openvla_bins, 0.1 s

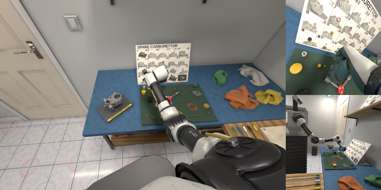R 114 -76 880, -1 64 77, 28 -73 62, 6, tips 17 32 106, 18 62 108, 6 44 74, -10 40 66, -21 39 60. Base. Head -26 49. Camera 694, 0 -65 -76

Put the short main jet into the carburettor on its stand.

128 132 132 128 130 132 15 128 128 128 128 128 128 128 128 128 128 128 128 128 128 128 128 128 128 128 128
